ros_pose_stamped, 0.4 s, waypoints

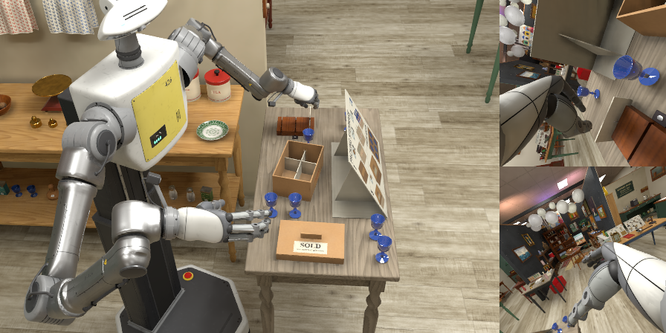R 530 -291 1410, 22 88 -43, 98 -17 14, 104, tips 9 -10 133, 25 112 135, 7 113 135, -11 113 131. L 277 737 928, 2 56 -83, -99 -8 -8, 10, tips 15 -32 135, 16 -70 135, 7 -46 80, -11 -43 71. Base. Camera 948 -977 2238, -37 65 -66, 89 45 -6
right_pose: {position: {x: 0.5305, y: -0.2908, z: 1.4104}, orientation: {x: -0.624, y: -0.570, z: -0.445, w: 0.298}}
right_gripper: {position: 0.1037}
right_thumb: {thumb_x: 0.0088, thumb_y: -0.0100, thumb_z: 0.1331}
right_index: {index_x: 0.0249, index_y: 0.1122, index_z: 0.1349}
right_middle: {middle_x: 0.0065, middle_y: 0.1127, middle_z: 0.1353}
right_ring: {ring_x: -0.0114, ring_y: 0.1131, ring_z: 0.1313}
left_pose: {position: {x: 0.2768, y: 0.7367, z: 0.9281}, orientation: {x: -0.710, y: 0.639, z: 0.190, w: 0.226}}
left_gripper: {position: 0.0101}
left_thumb: {thumb_x: 0.0154, thumb_y: -0.0319, thumb_z: 0.1346}
left_index: {index_x: 0.0163, index_y: -0.0699, index_z: 0.1349}
left_middle: {middle_x: 0.0068, middle_y: -0.0464, middle_z: 0.0801}
left_ring: {ring_x: -0.0111, ring_y: -0.0434, ring_z: 0.0714}
base: {forward: 0.0000, left: 0.0000, turn_left: 0.000}

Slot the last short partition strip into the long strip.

right_pose: {position: {x: 0.5303, y: -0.2910, z: 1.4105}, orientation: {x: -0.623, y: -0.569, z: -0.445, w: 0.299}}
left_pose: {position: {x: 0.2643, y: 0.7723, z: 0.9060}, orientation: {x: -0.775, y: 0.558, z: 0.218, w: 0.200}}
left_gripper: {position: 0.0096}
left_thumb: {thumb_x: 0.0150, thumb_y: -0.0320, thumb_z: 0.1346}
left_index: {index_x: 0.0161, index_y: -0.0696, index_z: 0.1348}
left_middle: {middle_x: 0.0066, middle_y: -0.0466, middle_z: 0.0803}
left_ring: {ring_x: -0.0112, ring_y: -0.0434, ring_z: 0.0708}
